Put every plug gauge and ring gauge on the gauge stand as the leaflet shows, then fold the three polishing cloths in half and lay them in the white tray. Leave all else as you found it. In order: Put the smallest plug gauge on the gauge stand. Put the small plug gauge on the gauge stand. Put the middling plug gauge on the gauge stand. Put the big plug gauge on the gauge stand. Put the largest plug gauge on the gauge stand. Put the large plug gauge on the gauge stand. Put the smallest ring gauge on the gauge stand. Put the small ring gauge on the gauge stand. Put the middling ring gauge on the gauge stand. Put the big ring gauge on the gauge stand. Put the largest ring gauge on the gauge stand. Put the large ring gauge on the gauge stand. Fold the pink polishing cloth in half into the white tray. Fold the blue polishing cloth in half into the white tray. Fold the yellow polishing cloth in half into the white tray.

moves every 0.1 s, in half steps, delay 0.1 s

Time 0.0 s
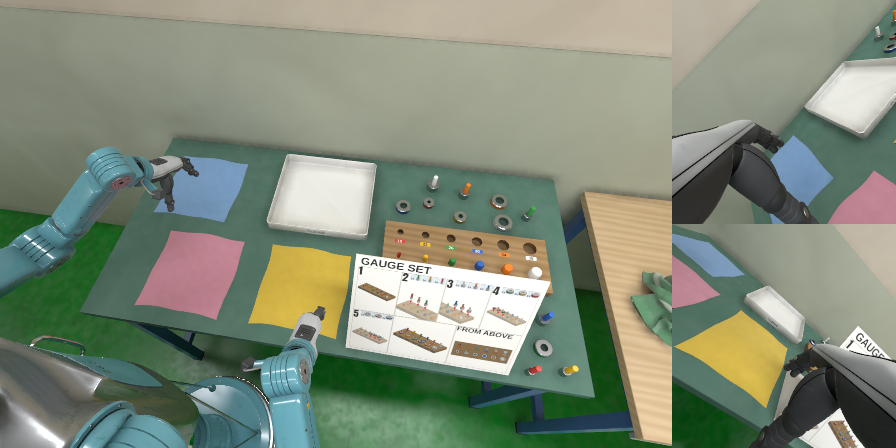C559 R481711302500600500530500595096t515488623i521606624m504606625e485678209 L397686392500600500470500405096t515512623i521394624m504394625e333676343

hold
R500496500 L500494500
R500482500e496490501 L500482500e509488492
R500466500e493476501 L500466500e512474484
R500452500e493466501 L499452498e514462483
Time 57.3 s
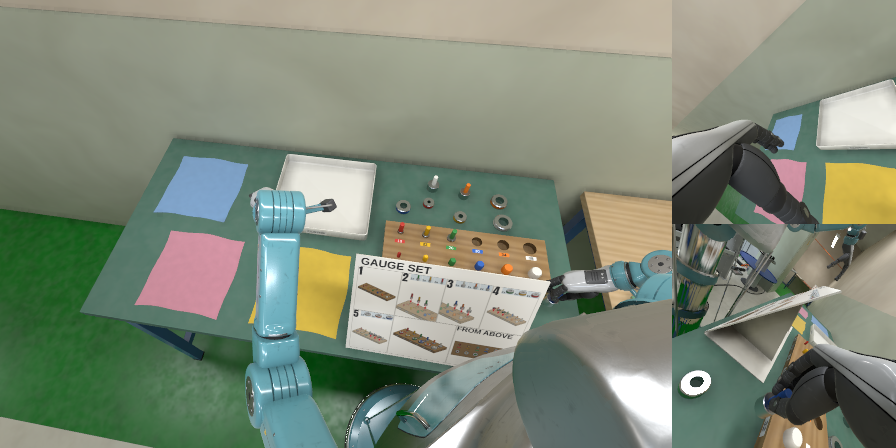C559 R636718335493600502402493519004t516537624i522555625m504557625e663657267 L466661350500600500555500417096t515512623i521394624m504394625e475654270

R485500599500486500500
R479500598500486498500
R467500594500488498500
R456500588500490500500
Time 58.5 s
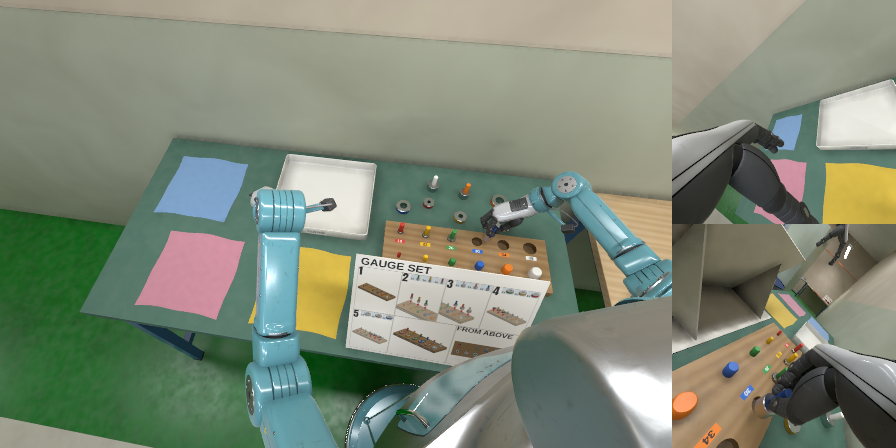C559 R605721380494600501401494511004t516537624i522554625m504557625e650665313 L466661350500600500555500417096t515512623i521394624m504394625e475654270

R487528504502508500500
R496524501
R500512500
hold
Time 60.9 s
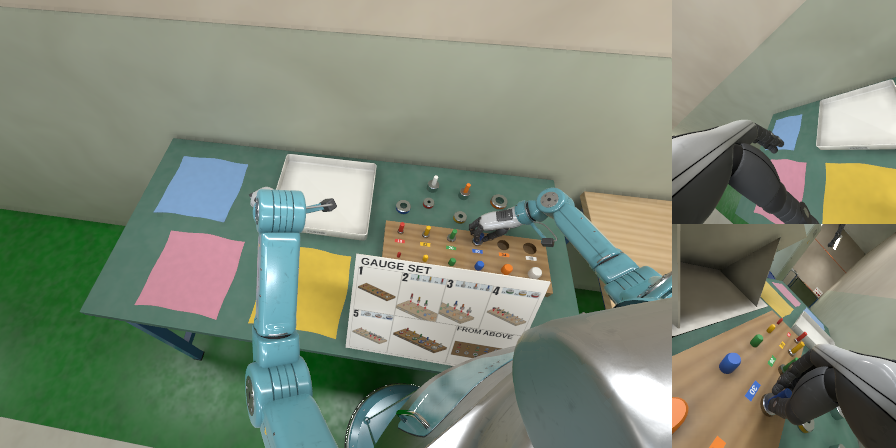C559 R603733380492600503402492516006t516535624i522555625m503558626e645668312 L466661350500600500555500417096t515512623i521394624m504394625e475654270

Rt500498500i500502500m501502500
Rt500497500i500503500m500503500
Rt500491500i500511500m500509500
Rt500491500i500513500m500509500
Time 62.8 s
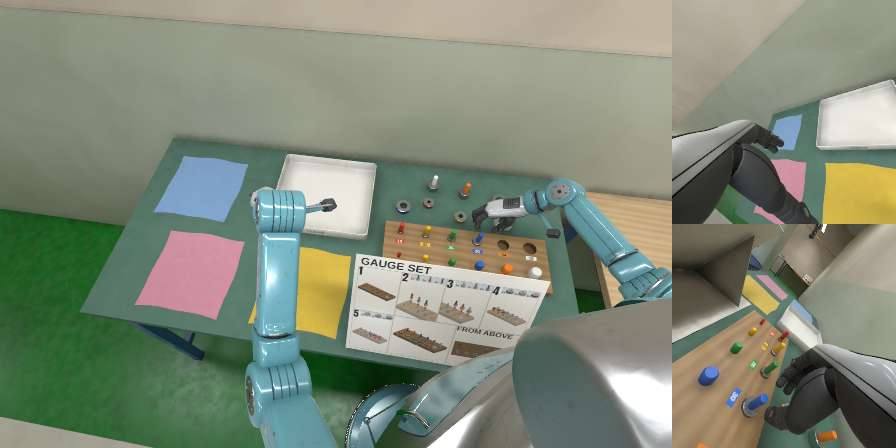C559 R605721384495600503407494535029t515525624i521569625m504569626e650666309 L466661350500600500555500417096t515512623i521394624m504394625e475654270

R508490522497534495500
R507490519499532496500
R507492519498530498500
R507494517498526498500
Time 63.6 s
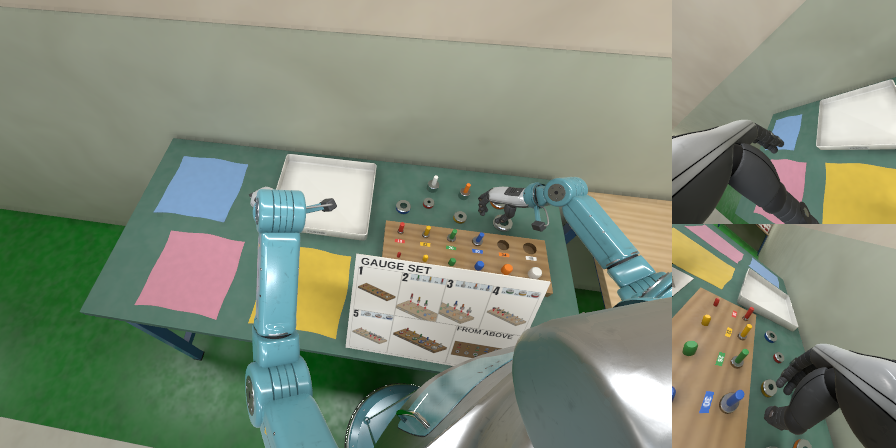C559 R608718391500600500427500568029t515525624i521569625m504569626e649667309 L466661350500600500555500417096t515512623i521394624m504394625e475654270

R500500502500504500500
R500500502
hold
hold
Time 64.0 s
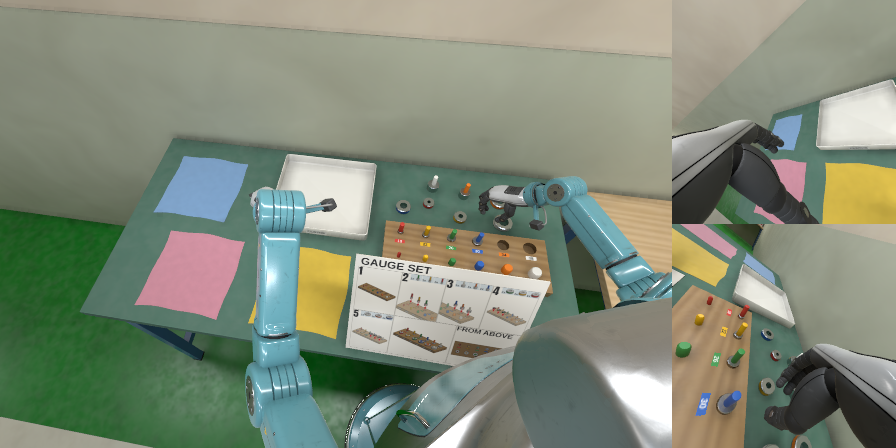C559 R608718391500600500429500570029t515525624i521569625m504569626e649667309 L466661350500600500555500417096t515512623i521394624m504394625e475654270

hold
Re509490504
Re532468512
Re549448523
Re550440527
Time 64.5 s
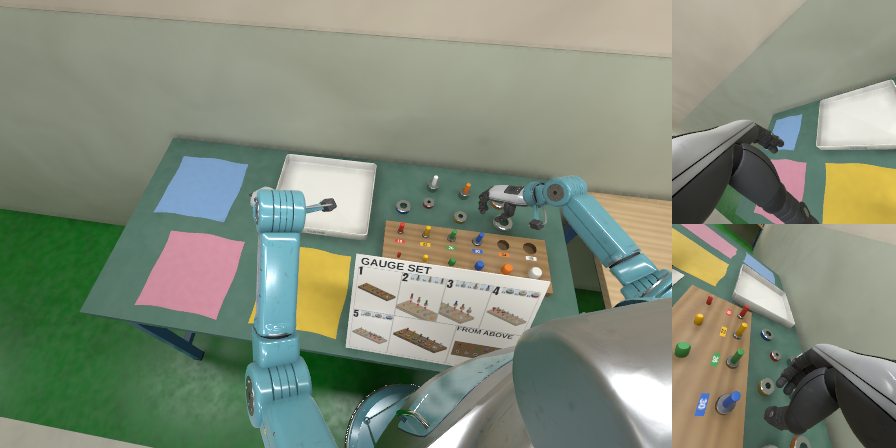C559 R608718392500600501428500570029t515525624i521569625m504569626e654661311 L466661350500600500555500417096t515512623i521394624m504394625e475654270

Re543438530
Re537436533
Re530434536
Re522434538
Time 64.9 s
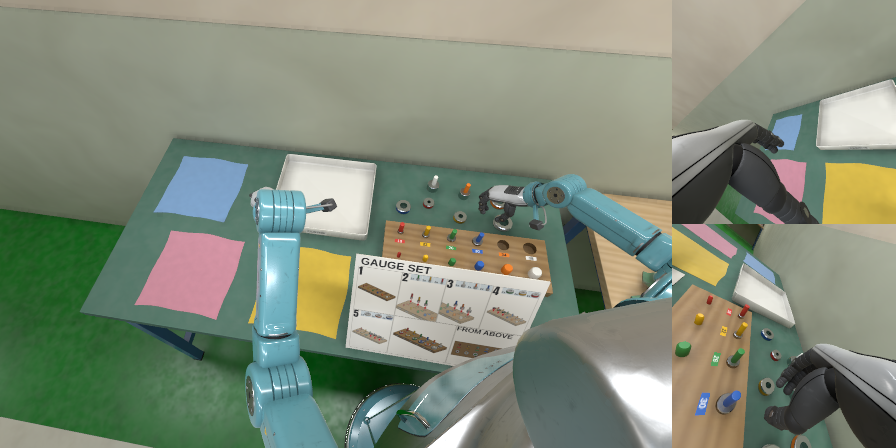C559 R608718392500600500428500570029t515525624i521569625m504569626e662648318 L466661350500600500555500417096t515512623i521394624m504394625e475654270

Re514438537
Re508444536
Re502452533
hold
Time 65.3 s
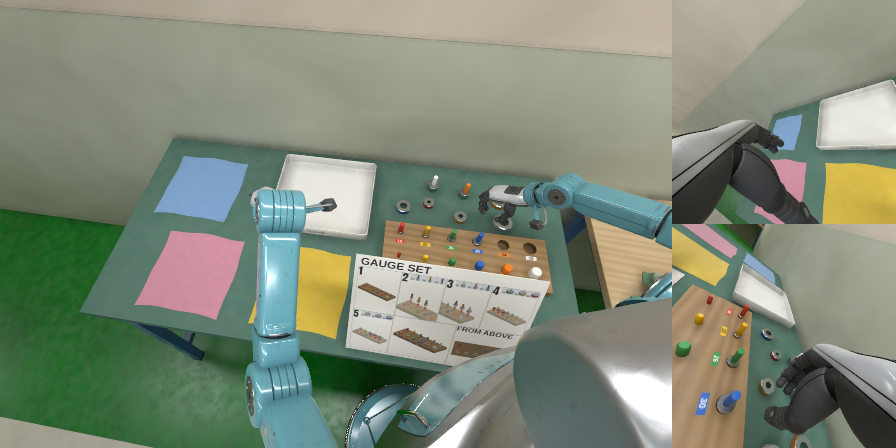C559 R608718392500600501428500570029t515525624i521569625m504569626e664636326 L466661350500600500555500417096t515512623i521394624m504394625e475654270

hold
hold
hold
B500500503
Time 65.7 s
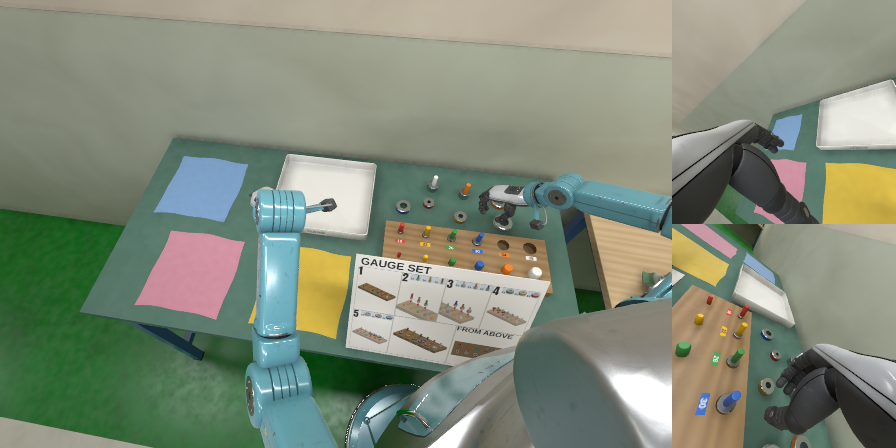C559 R608718392500600500428500570029t515525624i521569625m504569626e664635326 L466661350500600500555500417096t515512623i521394624m504394625e475654269

B500500515
B500500532
B500500548
B500500557
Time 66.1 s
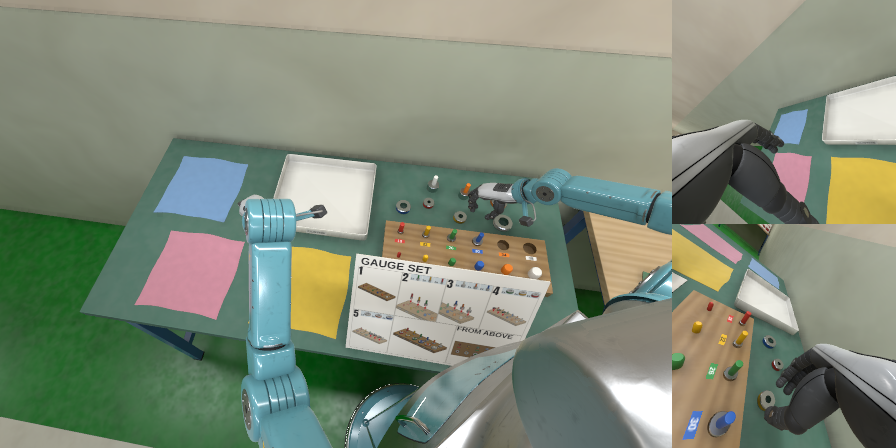C559 R598718394500600500424500565029t515525624i521569625m504569626e660635331 L459661343500600500561500421096t515512623i521394624m504394625e474654265

B500500559
B500500553
B500500540
B500500521
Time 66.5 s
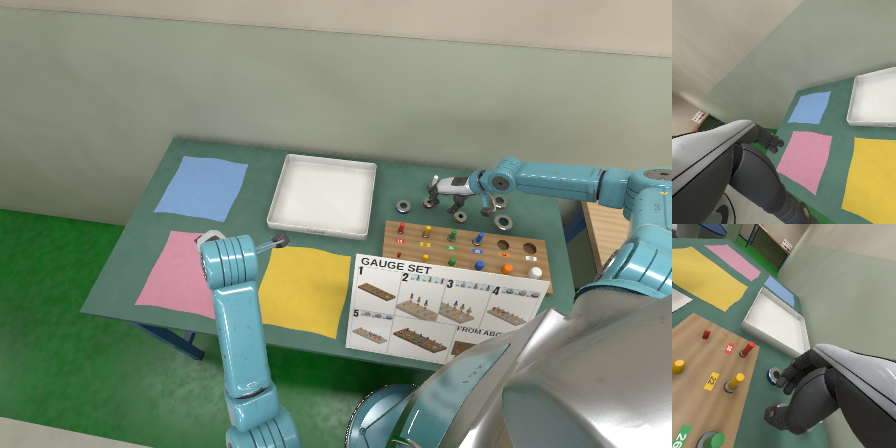C559 R572718398500600500414500551029t515525624i521569625m504569626e644635347 L444661324500600500573500432096t515512623i521394624m504394625e471654250

hold
hold
hold
hold
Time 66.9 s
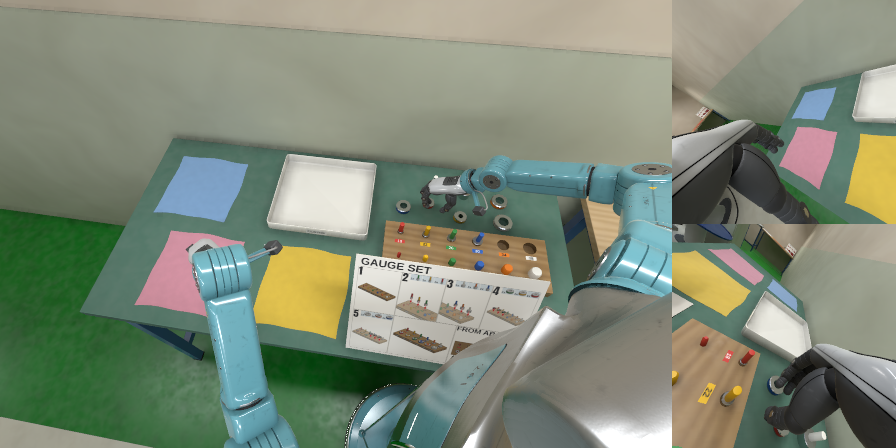C559 R569718399500600500413500549029t515525624i521569625m504569626e640635350 L443661322500600500575500434096t515512623i521394624m504394625e471654247

hold
R503502508500504500500
R505502518500510500500
R507502528502516501500
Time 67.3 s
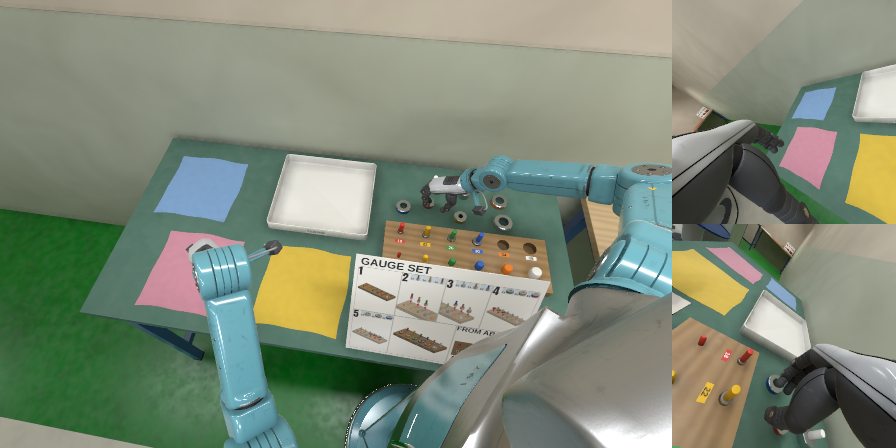C559 R569718400500600500415500552029t515525624i521569625m504569626e640636350 L442661322500600500575500434096t515512623i521394624m504394625e471654247

R508504535502522501500
R512506545502528501500
R513506552502532501500
R513506557504534502500
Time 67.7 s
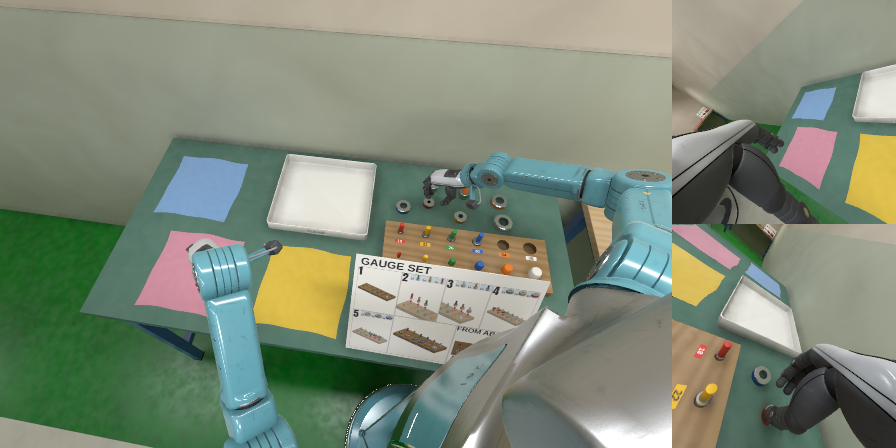C559 R572719410499600501426498568029t515525624i521569625m504569626e638640349 L442661322500600500575500434096t515512623i521394624m504394625e471654247

R513506557504534502500
R515508558504534502500
R515508558504534502500
R515506558504534500500
